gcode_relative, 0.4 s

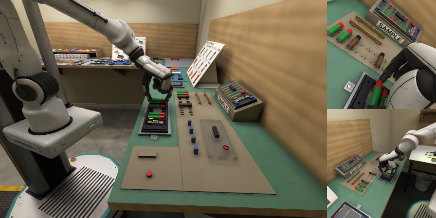R 499 233 876, 1 1 -100, 94 34 2, 38, tips 21 25 176, 21 105 178, 9 64 89, -14 60 80, -31 59 72. Base. Camera 749 -343 1143, -32 83 -46, 93 37 1

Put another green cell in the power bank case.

G91 G1 X-1.1 Y-0.9 Z-0.9 A0.0 B0.0 C0.0 S23.0
